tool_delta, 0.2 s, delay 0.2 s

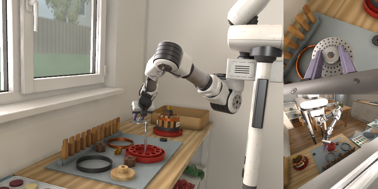R -1 329 1451, -20 71 67, 96 0 28, 33. Base. Camera 494, 1 14 99, 100 -5 0

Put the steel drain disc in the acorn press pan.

R497495482485501516467
